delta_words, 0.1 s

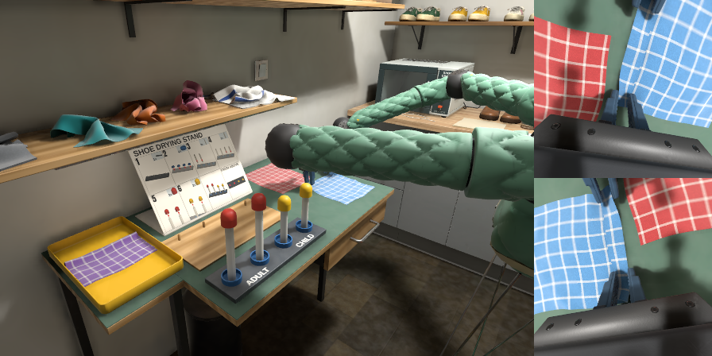R 277 619 1417, -29 90 -32, -75 0 67, 18. L 179 617 1310, 14 98 15, 75 0 -66, 18. Base. Camera 645, 0 42 91, 100 0 0

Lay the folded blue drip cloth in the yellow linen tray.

R left 1 up 1 away 1 tipaway 0 open 3 L left 2 up 1 tipaway 0 open 3 B500500500
